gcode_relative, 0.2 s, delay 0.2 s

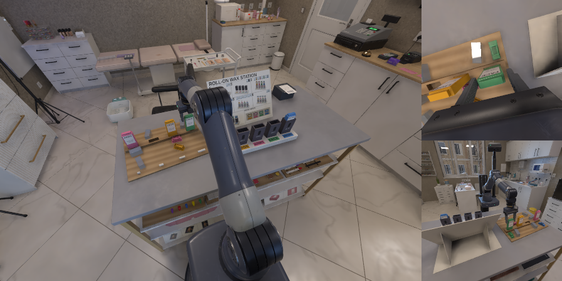R 723 22 996, 17 1 -99, 11 -99 0, 67. Base. Head -18 48. Camera 17 129 1575, 64 -21 -74, -32 -95 0

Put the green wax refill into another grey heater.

G91 G1 X0.0 Y0.0 Z0.0 A0.0 B0.0 C0.0 S27.3
